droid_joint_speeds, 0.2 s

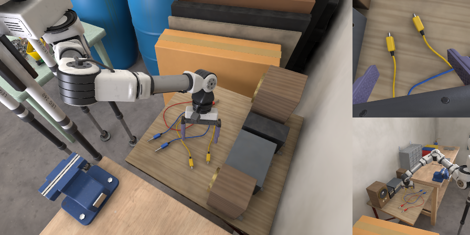R joints 51 110 -112 103 -95 83 -48, 756 -137 65, 6 -45 -89, -99 -16 1, 110. Torso joints 665. Camera 810 -495 735, -20 53 -82, 96 27 -6

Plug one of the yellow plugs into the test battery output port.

[-0.13, 0.00, -0.07, -0.08, -0.19, 0.23, 0.12, 0.00, -0.004]
